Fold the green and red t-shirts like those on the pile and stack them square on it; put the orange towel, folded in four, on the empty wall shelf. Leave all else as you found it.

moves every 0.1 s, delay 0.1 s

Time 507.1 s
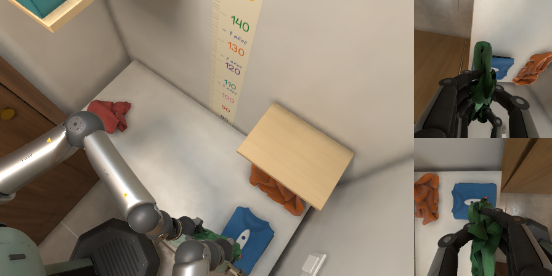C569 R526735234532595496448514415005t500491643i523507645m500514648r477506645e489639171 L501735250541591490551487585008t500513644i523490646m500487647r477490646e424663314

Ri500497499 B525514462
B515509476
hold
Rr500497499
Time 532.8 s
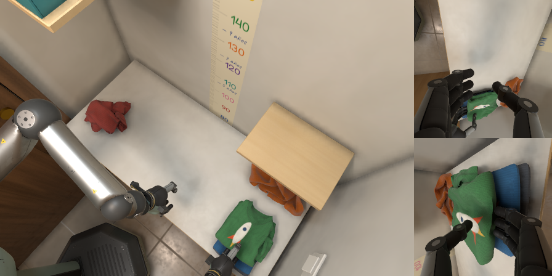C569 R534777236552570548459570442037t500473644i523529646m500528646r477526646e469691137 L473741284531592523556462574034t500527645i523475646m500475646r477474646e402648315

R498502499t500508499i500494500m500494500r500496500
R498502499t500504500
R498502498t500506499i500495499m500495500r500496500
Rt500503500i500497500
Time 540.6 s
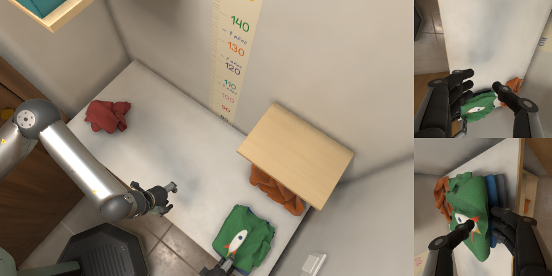C569 R529776226552570549460571442031t500475645i523524647m500524646r477524646e467689127 L473741284531592523556462574034t500527645i523475646m500475646r477474646e402647315

R493497492t500498500i500501500m500501500r500501500
R490495490
R490493489t500499500
R490491490
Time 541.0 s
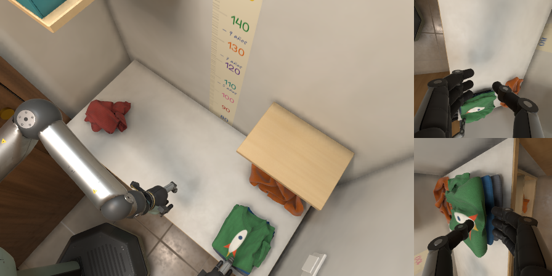C569 R526775223552570549460571442033t500474645i523524647m500524646r477524646e466689124 L473741284531592523556462574034t500527645i523475646m500475646r477474646e402647315

R491489494
R492485498
R492483499
R490481501
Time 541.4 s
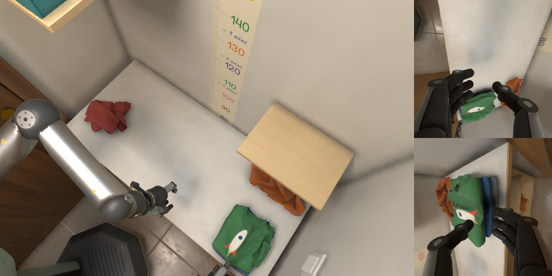C569 R523771220552570549460571442033t500473645i523525647m500525646r477525647e465686119 L473741284531592523556462574034t500527645i523475646m500475646r477474646e402648315

R490480503
R492482503
R494487503
R497492502
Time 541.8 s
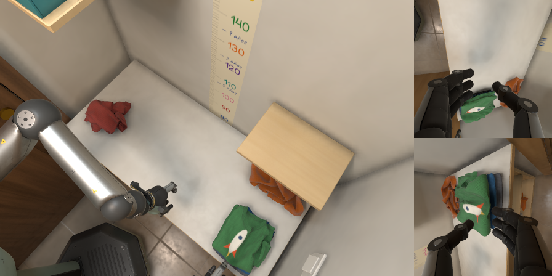C569 R519763221552570549460571442033t500473645i523525647m500525646r477525647e465683117 L473741284531592523556462574034t500527645i523475646m500475646r477474646e402648315

R498497501
hold
hold
R497497500499501500500 L498501500499497501500
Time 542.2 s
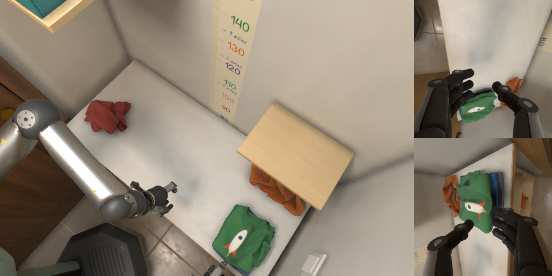C569 R519761221552570548460571442033t500473645i523525647m500525646r477525647e465682117 L473741284531592523556462574034t500527645i523475646m500475646r477474646e402648315

R495494500498503501500 L497502501497493502500t500501500
R493492500497504503500 L496504502496489502500
R491490500496505503500i500501500m500501500r500501500 L495505504495486503500i500499500m500499500e505502495
R491489500495505503500 L495506504495484504500e505500494
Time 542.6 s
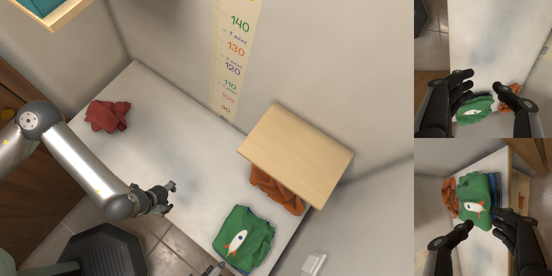C569 R517759221553573544455567442033t500473645i523525647m500525646r477525647e465681118 L472743284526594523548467582035t500527645i523475646m500475646r477474646e403649315

R491489499495505503500 L495505503495484504500t500501500i500499500r500499500e505499494
R491489499495506504500 L495506503495485504500e505497493
R491489500495506504500 L495506503494485504500t500501500i500499500m500499500e504496493
R491490500495505503500 L495505503494485503500e503501496
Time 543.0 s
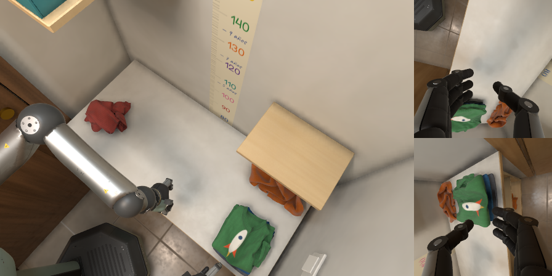C569 R513755221552579534447561441034t500473645i523525647m500526646r477525647e468677123 L470746286515597520528477593036t500528645i523474646m500474646r477474646e405648312

R491489500495505503500t500499500 L495504503495484503500t500501500i500499500r500499500
R490488499495505503500 L495506504495484504500
R491489499495505503500 L495506504495485504500t500501500i500499500m500499500r500499500
R491490500495505504500 L495506503495485503500
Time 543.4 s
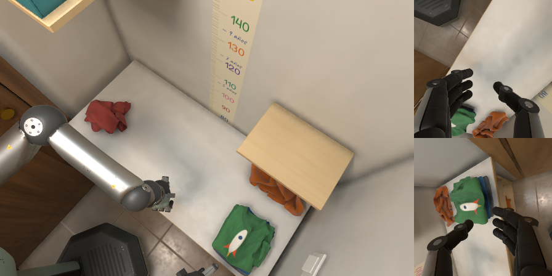C569 R509750220550583524440554441035t500473645i523526647m500526646r477526647e470672130 L468749287505599514506485599038t500529645i523473647m500473646r477473646e406649312

R491489500496506503500 L496505503495485503500
R492492499496505502500e502487517 L496504503495488503500e502505500
R495494499497503502500e501486513 L496503502497491502500e501500499
R497496499 L497500501499495501500
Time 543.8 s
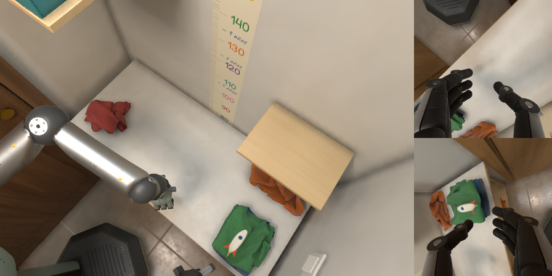C569 R506747220548586516433548443035t500473645i523526647m500526646r477526647e471667137 L467751288499600507486492599039t500529645i523473647m500472646r477473646e406652313

hold
hold
R499499500
L499500500
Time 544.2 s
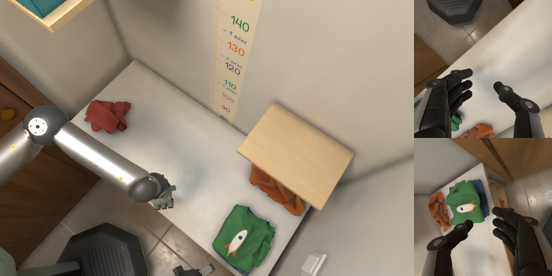C569 R506746219548587515432547443035t500473645i523526647m500526646r477526647e471665138 L467751288498600507484493598039t500529645i523473647m500472646r477473646e406652313

hold
hold
L499500499
hold
hold
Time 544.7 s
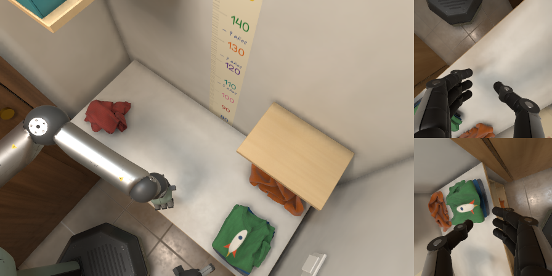C569 R506746220548587515433547443035t500473645i523526647m500526646r477526647e471665138 L467751288498600507484493598039t500529645i523473647m500472646r477473646e406652313

hold
B501500503
L499499500 B503498512
B506497525
B509496539
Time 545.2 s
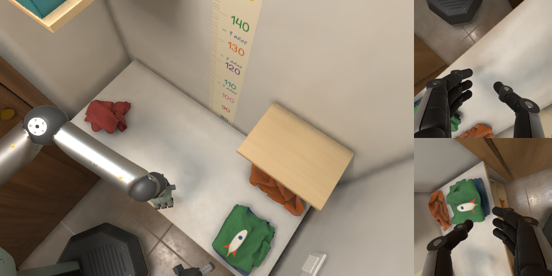C569 R506746222548587516433547442035t500473645i523526647m500526646r477526647e472665140 L466751290498600507482493598039t500529645i523472647m500472646r477473646e405652314

B512494550
B515493560
B516493566
B517493570
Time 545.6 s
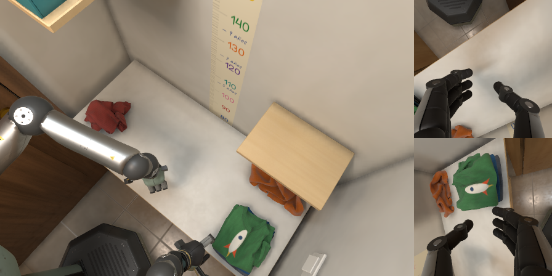C569 R507746245545587523443547433035t500473645i523526647m500526646r477526647e485665159 L457752306497600507468493594039t500529645i523472647m500472646r477473646e393652321

B518492574
B518492574
B517493571
B515493565
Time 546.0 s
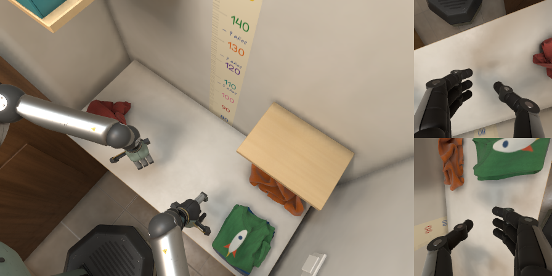C569 R501746279539587532459547422035t500473645i523526647m500526646r477526647e499665191 L439752328495600506448493585039t500529645i523472647m500472646r477473646e374652328

B513494555
B511495547
B508496534
B505497523
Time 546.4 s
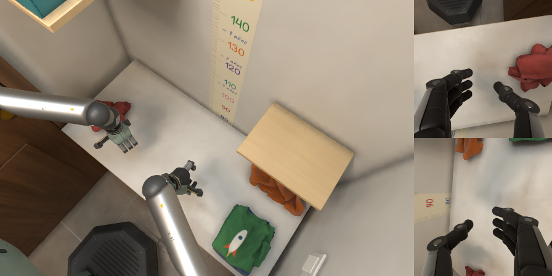C569 R491746305533587538473547416035t500473645i523526647m500526646r477526647e504665217 L422752343495600505434493575039t500529645i523472647m500472646r477473646e357652331

hold
hold
hold
hold
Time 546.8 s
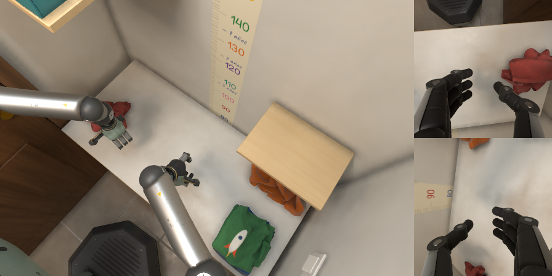C569 R488746310531587539476547415035t500473645i523526647m500526646r477526647e505665224 L417752345495600505431493572039t500529645i523472647m500472646r477473646e353652331

hold
L497500501501504500500
L494501502502508501500m500501500
L491502503503512501500
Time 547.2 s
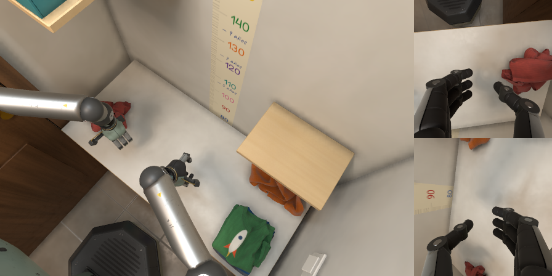C569 R488746310531587539476547415035t500473645i523526647m500526646r477526647e505665223 L417752345494600505433492574039t500529645i523472647m500472646r477473646e353652331

L488503503503515501500t500499500i500501500r500501500
L487504505503516501500t500497499
L488506505504517502500t500498500m500501500
L489507506504517502500t500498500i500501500
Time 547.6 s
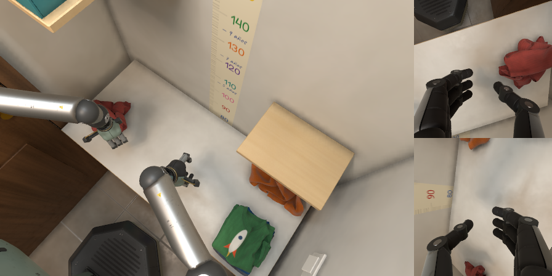C569 R488746310531587539476547415035t500473645i523526647m500526646r477526647e505665223 L413753347494599511450488586038t500528645i523473647m500473646r477473646e350651332

L488507506504517501500t500495499i500503500m500503500r500502500
L488508506503516501500t500500501i500500501m500499500r500499500
L488509506503517501500t500496499i500502500m500502500r500502500e494499501
L487510507504517501500t500501500i500501500m500501500e493499501
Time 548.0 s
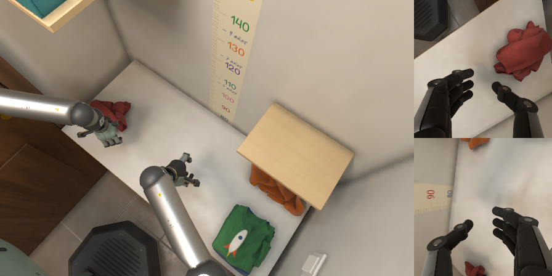C569 R488746310531587539476547415035t500473645i523526647m500526646r477526647e505665223 L408757351496598517474482595033t500525645i523475647m500475646r477474646e346651333

L488510507504517501500t500500501r500501500e490507504
L488510507504517502500t500499500e486514506
L488511507504516501500t500499500i500502499m500501500r500501500e485516506
L488511508504516501500t500498499r500500501e482518506
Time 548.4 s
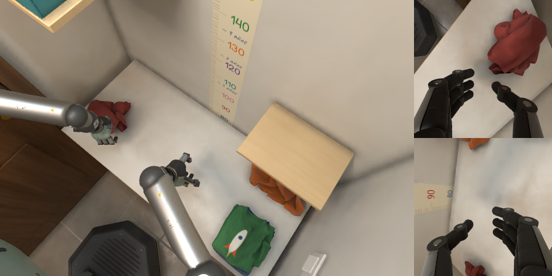C569 R488746310531587539476547415035t500473645i523526647m500526646r477526647e505665223 L403762354498597524500476597032t500525645i523475647m500476646r477475646e341653334

L488511508504517501500t500501500i500501500r500502500e483517505
L487512508504517502500t500501500e484514504
L486512509504516502500r500501500e484513503
L485514511505516503500e483517503
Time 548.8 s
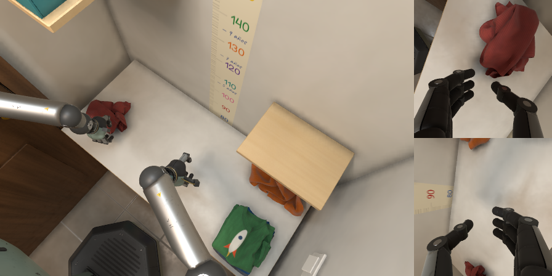C569 R488746310531587539476547415035t500473645i523526647m500526646r477526647e505665223 L398767358503596529525471592031t500525645i523476646m500476646r477476646e333659336

L485516512505516503500e483516502
L487518511504516503500e484516501
L489520509504516503500e486520501
L494522506504513502500
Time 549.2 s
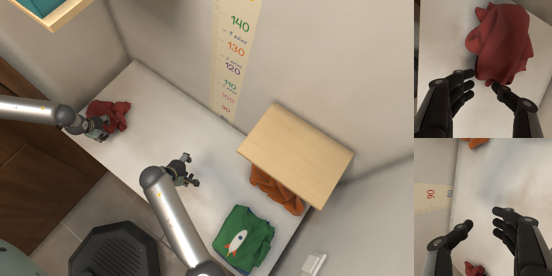C569 R488746310531587539476547415035t500473645i523526647m500526646r477526647e505666223 L391775364506594534548468581031t500525645i523476647m500476646r477476647e325666337

L498525503503509501500
L499523502
L500517501
L501508500e502510500
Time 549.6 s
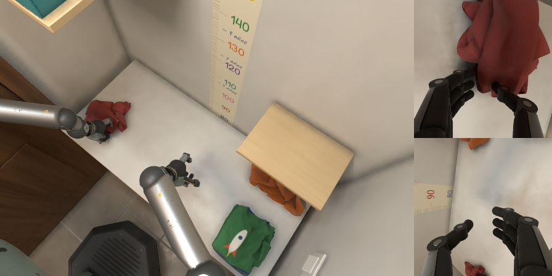C569 R488746310531587539476547415035t500473645i523526647m500526646r477526647e505665223 L390785366509593536560466572031t500525645i523477647m500476646r477476647e324673337

hold
L500499499
hold
hold
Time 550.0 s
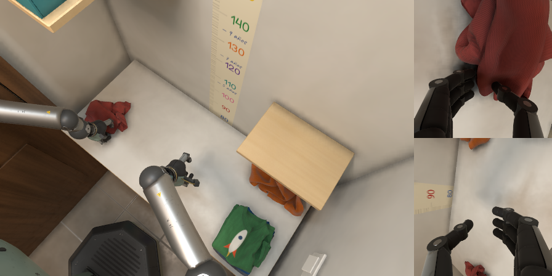C569 R488746310531587539476547415035t500473645i523526647m500526646r477526647e505665223 L390788366509593536560466572031t500525645i523476647m500476646r477477647e324675337

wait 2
Li500501500r500501500
Li500501500
Lt500495499i500502500m500502500r500502500
Lt500490497i500505499m500505499r500505499
Lt500499500i500502500m500501500r500502500
Lt500499500i500501500m500501500r500501500
Lt500496500i500503500m500502500r500503500
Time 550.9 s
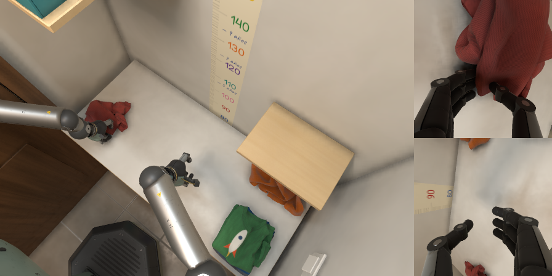C569 R488746310531587539476547415035t500473645i523526647m500526646r477526647e505665223 L390788366509593536560466572023t500520644i523480646m500479646r477480646e324675337

Lt500490497i500506498m500505499r500506498
L500500499t500488496i500507498m500507498r500507498
Lt500489496i500507498m500507498r500507498
Lr500505499
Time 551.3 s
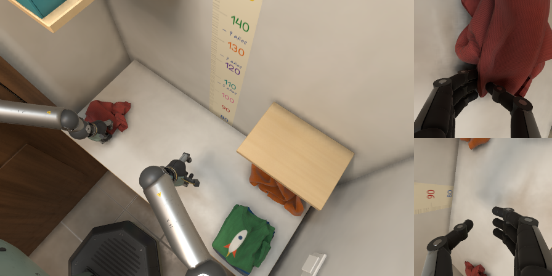C569 R488746310531587539476547415035t500473645i523526647m500526646r477526647e505665223 L390788366509593536560466572010t500512641i523485645m500484645r477486645e324676337

Lt500495499i500504500m500504500r500504500
L499499498t500496500i500503500m500504500r500503500
Li500503500r500503500
L499500499t500496499i500504499m500505499r500503499
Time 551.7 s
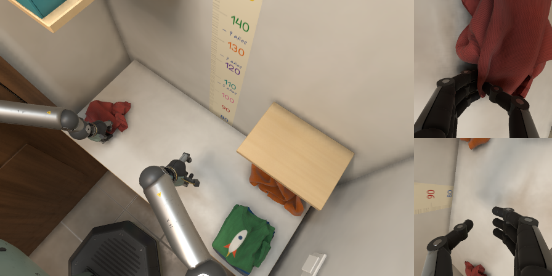C569 R488746310531587539476547415035t500473645i523526647m500526646r477526647e505665223 L390788366509593536560466572002t500507640i523490644m500487645r477490644e324676337

Lt500495499r500503500
Li500503500m500506499r500503500
Lt500495498i500503500
Lt500494497m500507498r500503499
L500500499i500503499m500508497
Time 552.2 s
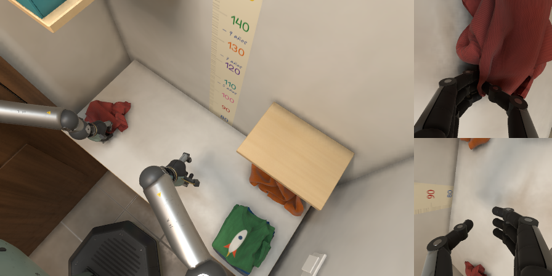C569 R488746310531587539476547415035t500473645i523526647m500526646r477526647e505665223 L390788366509593536560466572002t500506641i523493644m500487646r477494644e324676337

Lt500493497i500503499
Lm500508498r500502500
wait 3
Lt500493497i500502499m500509497
hold
L500498499r500502499
hold
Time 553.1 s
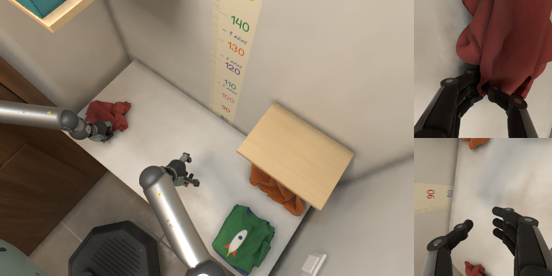C569 R488746310531587539476547415035t500473645i523526647m500526646r477526647e505665223 L390788366509593536560466572001t500506642i523495644m500487647r477496644e324676337

hold
Lr500501500
Li500503500
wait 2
Lt500492497
Li500502499m500510497
Lr500502500
Li500503499
Lt500492496r500502499
Lt500491496m500511496r500502499
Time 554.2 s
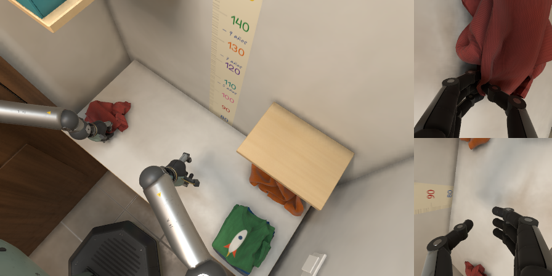C569 R488746310531587539476547415035t500473645i523526647m500526646r477526647e505665223 L390788366509593536560466572001t500505642i523496645m500487647r477498644e324676337

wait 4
L501494498i500503499
L502487497
L504480495m500512496
L507476493
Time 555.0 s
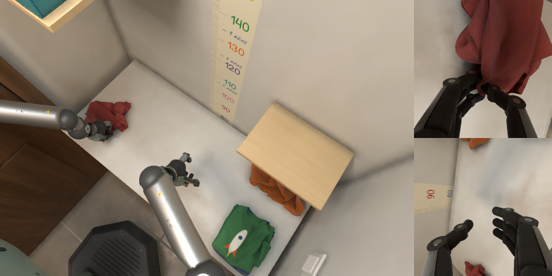C569 R488746310531587539476547415035t500473645i523526647m500526646r477526647e505665223 L391785365509593536560466572001t500505642i523497645m500486647r477498644e324675337

L509475492
L509477492
L510476491
L511477490
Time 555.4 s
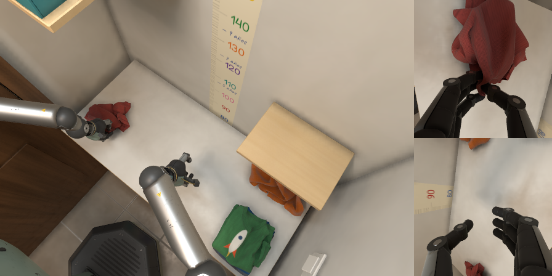C569 R488746310531587539476547415035t500473645i523526647m500526646r477526647e505665223 L395774362509593536560466572001t500505642i523497645m500487647r477498644e324670337

L512478489
L513479489
L511484490
L508488492
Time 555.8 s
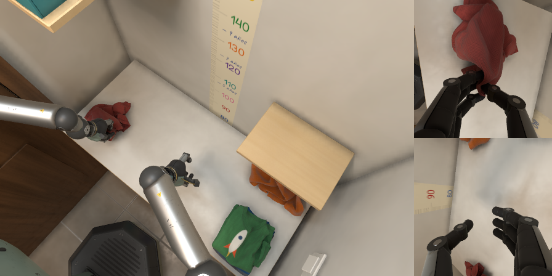C569 R488746310531587539476547415035t500473645i523526647m500526646r477526647e505665223 L400765358509593536560466572001t500505642i523497644m500487647r477498644e328665337

L504493496
hold
hold
hold
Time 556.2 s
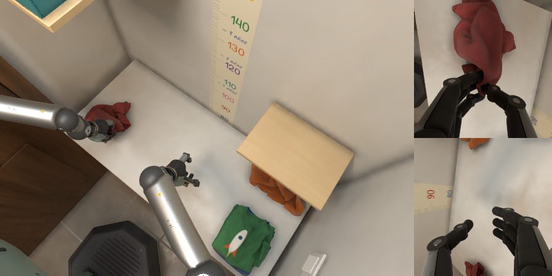C569 R488746310531587539476547415035t500473645i523526647m500526646r477526647e505665223 L402763357509593536560466573001t500505642i523497644m500487647r477498644e330663337

hold
hold
hold
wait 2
R498497498501500502500t500499500i500501500m500501500r500501500 L501492496e502494499
